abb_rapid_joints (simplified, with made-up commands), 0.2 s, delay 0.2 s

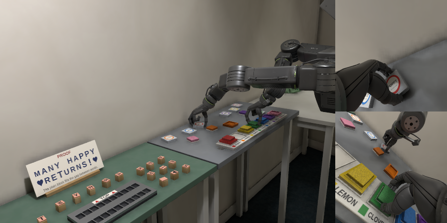R joints 98 16 -121 120 44 -76 119, 437 -8 37, 1 0 -100, 100 0 1, 38, tips 13 13 105, 20 63 105, 5 63 105, -8 36 47, -18 35 43. L joints 88 13 -116 60 60 -59 90, 680 116 15, 0 0 -100, -91 -43 0, 51, tips 13 -7 105, 20 -70 106, 5 -70 105, -8 -34 55, -18 -33 49. Torso joints 712. Base. Camera -230 1364 555, 64 -71 -29, -75 -66 -5
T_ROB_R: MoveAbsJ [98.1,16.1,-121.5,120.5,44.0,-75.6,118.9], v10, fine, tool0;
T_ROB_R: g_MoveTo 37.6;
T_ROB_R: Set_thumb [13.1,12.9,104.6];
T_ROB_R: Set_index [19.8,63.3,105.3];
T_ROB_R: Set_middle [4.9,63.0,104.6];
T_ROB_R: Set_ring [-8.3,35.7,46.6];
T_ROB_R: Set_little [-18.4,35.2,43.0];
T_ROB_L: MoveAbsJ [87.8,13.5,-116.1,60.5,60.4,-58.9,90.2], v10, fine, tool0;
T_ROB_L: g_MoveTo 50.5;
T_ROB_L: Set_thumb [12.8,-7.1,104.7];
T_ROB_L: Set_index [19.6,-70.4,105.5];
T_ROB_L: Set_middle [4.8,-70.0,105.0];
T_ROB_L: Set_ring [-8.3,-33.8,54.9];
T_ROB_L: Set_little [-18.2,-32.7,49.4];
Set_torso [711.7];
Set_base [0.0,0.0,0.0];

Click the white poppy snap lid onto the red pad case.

T_ROB_R: MoveAbsJ [99.9,15.2,-122.9,120.6,45.1,-74.1,120.1], v40, fine, tool0;
T_ROB_R: g_MoveTo 43.5;
T_ROB_R: Set_thumb [12.9,9.4,104.7];
T_ROB_R: Set_index [19.9,67.4,105.3];
T_ROB_R: Set_middle [4.9,66.9,104.4];
T_ROB_R: Set_ring [-8.3,35.9,46.3];
T_ROB_R: Set_little [-18.1,35.3,43.2];
T_ROB_L: MoveAbsJ [94.7,23.8,-116.4,80.1,58.1,-62.3,93.0], v400, fine, tool0;
T_ROB_L: g_MoveTo 33.7;
T_ROB_L: Set_thumb [15.9,-52.0,89.7];
T_ROB_L: Set_index [17.5,-46.1,100.4];
T_ROB_L: Set_middle [4.9,-45.8,98.0];
T_ROB_L: Set_ring [-8.3,-33.8,52.0];
T_ROB_L: Set_little [-17.8,-33.3,46.2];
Set_torso [710.9];
Set_base [0.1,0.0,0.0];
